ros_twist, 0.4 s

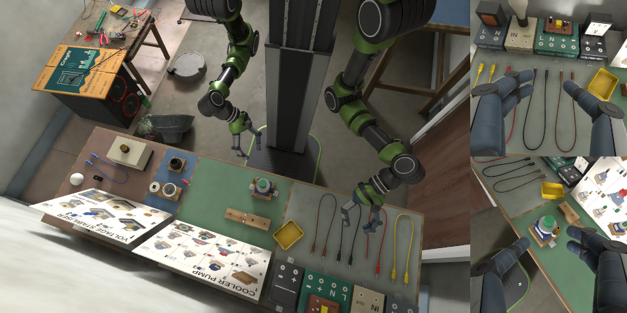R 312 -76 1006, 56 50 -66, 80 -54 26, 49, tips 0 -34 145, 12 33 147, -12 33 147. L 476 329 996, 71 0 -71, 0 -100 0, 39, tips 0 29 146, 12 -28 147, -12 -28 146. Base. Camera 690 94 1912, -34 -22 -91, -30 95 -12

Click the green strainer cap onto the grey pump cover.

finished: true
